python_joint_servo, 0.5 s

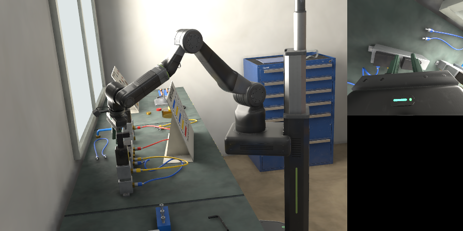R joints -47 55 59 -18 66 8, 591 392 133, 22 -17 -96, 69 -66 28, 31. Torso joints 504. Base. Camera -164 1883 678, 30 -92 -27, -95 -29 -8
arm.servo_j([-0.825, 0.962, 1.022, -0.308, 1.153, 0.139])
arm.gripper.move(0.031)
torso.move(0.504)
base.move(0.000, 0.000, 0.000)

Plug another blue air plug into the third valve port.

arm.servo_j([-0.719, 0.960, 0.992, -0.162, 1.032, -0.563])
base.move(0.000, 0.000, -0.001)
